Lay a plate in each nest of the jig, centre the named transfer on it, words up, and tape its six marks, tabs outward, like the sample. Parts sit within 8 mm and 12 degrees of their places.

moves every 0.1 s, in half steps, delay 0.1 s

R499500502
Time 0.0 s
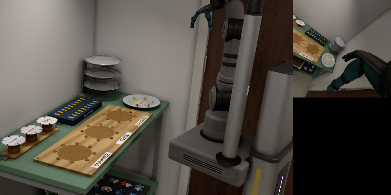C520 R568566685500600500421500561081t513490603i518589604m503590605e586554602

B502501505
B506502519
B511504537
B515505553
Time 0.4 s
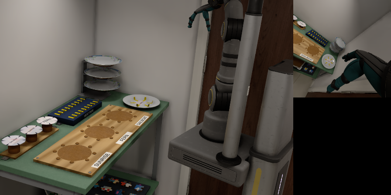C520 R564566685500600500419500558081t513490603i518589604m503590605e585554602

B518507563
R498500501 B520507567
B519507564
B516506555
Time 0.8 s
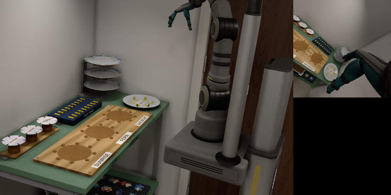C520 R540566680500600500410500543081t513490603i518589604m503590605e576554602

B511504539
B506502520
hold
hold
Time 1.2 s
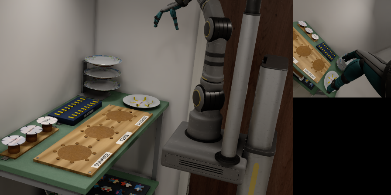C520 R527566675500600500406500534081t513490603i518589604m503590605e570554601

hold
hold
hold
R494506508494506502500t500504501i500496501m500496500
R491514517487516506500t500510501i500490501m500490500
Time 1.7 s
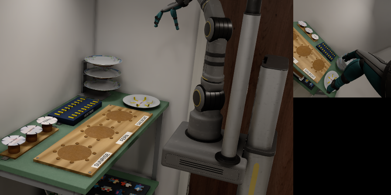C520 R528566675500600500406500534081t513490603i518589604m503590605e570554601

R481528535475534514500t500511501i500488501m500488500
R474542552460552520500t500513500i500488500m500488500
R464560569446570529500t500511500i500489500m500488500
R457572581433586534500t500511500i500489500m500488500
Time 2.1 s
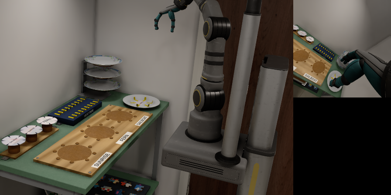C520 R525570679492599488413500550059t513503605i518575606m503576605e569554603

R453582589424598539500t500513500i500489500m500488500
R451588590420604540500t500504500i500499500m500499500
R450590590418606541500t501514498i500492499m500496499
R449594588417608543500t500501500i500496500m500496500
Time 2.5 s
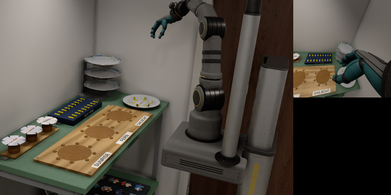C520 R517582691462584462446513583039t513514605i518565606m503566605e567555612

R449596588417608543500i500498500m500499500
R450598586417610543500t500510498i500492498m500495499
R448600584416608542500t499500500i500500499m500498500
R445600581416608542500t500506499i500496499m500497500
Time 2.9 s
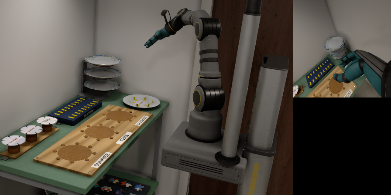C520 R508595704425555463489545589026t513521604i518558605m504562605e564557620

R444602579416608542500t500495501i500504501m500500501
R444602577416610542500
R443602575416610542500
R441600574418610541500
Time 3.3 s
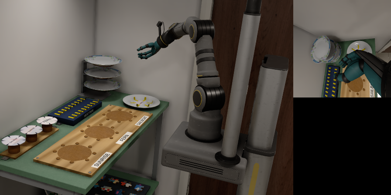C520 R499609717404526495519579558029t513519604i518560605m504561605e559561627

R435600576420606540500
R431596577426598539500
R425584572440578530500
R423568565459556523500
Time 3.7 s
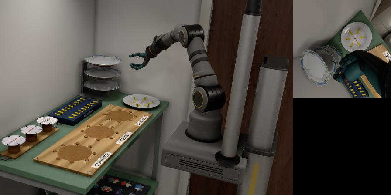C520 R490623730409514538519598509030t513518605i518561605m504561606e551567634

R433548549477532513500
R450530536
R471516521
hold
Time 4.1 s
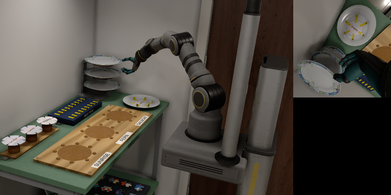C520 R480631738416514552512599493031t513518605i518561605m504561606e543578642

hold
hold
hold
R492500507t500504500i500498500m500497500
R481502514t500506500i500496500m500494500
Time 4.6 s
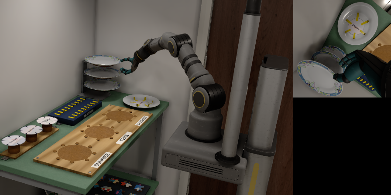C520 R479631739416514553512599493030t513518605i518561605m504561606e541580643

R466506525i500496500
R455506532t500505500i500495500m500494500
R453508533500502500500t500504500i500495500m500494500
R460506528t500504500i500495500m500494500
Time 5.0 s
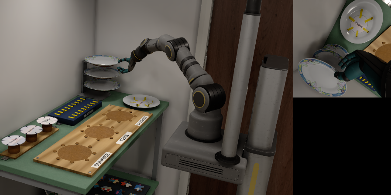C520 R475632742416514553512599492018t513524605i518556605m504554606e539585645

R474504518t500504500i500495500m500494500
R486502510500500500500t500505500i500495500m500494500
R495500504t500505500i500495500m500494500
R498500501t500505500i500495500m500494499
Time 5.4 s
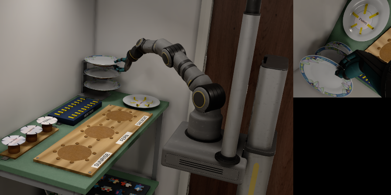C520 R470633745417514553512599492007t513529605i518550605m504547606e537592649

Rt500505500i500495500
Rt499500500i500495500m500499499
Rt500506498i500496499m500497499
Rt502518492i499490495m500493496
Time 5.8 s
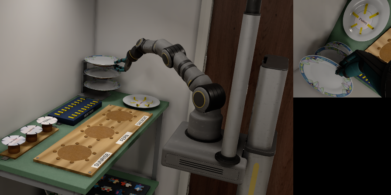C520 R470633745416514553512599492001t513531605i518545606m503545606e537593649

Rt504529486i499484491m501489494
Rt504531483i498482490m501488493
R500496500m501488493
R502488499503500503500
R503476497504500507500
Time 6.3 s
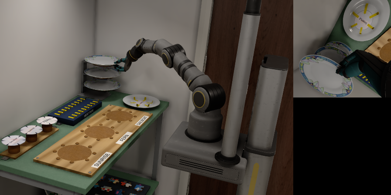C520 R470633745416514553512599492000t513533604i518543604m505544605e537593649

R508462493507500510500i498483491
R525460484507500510500
R548468471
R570478454504500505500
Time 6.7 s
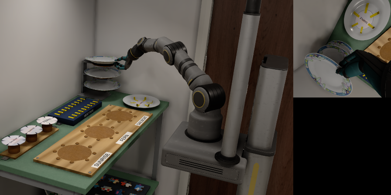C520 R471629745416510553508600495000t513533604i518544605m503544605e538588647

R589488440
R598494429
R599498420501498502500
R589504407501494502500
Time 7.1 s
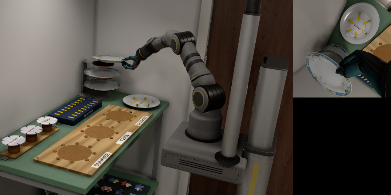C520 R483626738416508554506600496000t513533604i517544605m502544605e545575640

R570512392500488500500
R543520379500480500500
R513528369500474500500
R486534362500468500500
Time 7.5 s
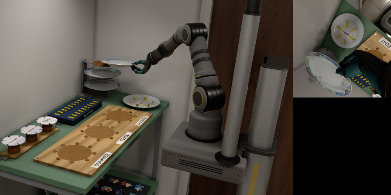C520 R495628723414508550507600496000t513533604i517544605m502544605e554564631

R471538360500466500500
R460540359500464500500
R458540360500464500500
R457540361500464500500
